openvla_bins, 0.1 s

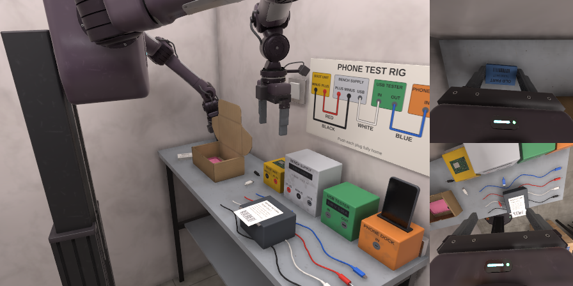R 162 -51 830, 5 94 35, 29 32 -90, 110. L 33 0 1501, 26 87 42, 37 31 -88, 70. Base. Camera 546, -5 -94 -35

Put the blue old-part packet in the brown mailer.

128 128 128 128 128 128 255 128 128 128 128 128 128 132 128 128 128
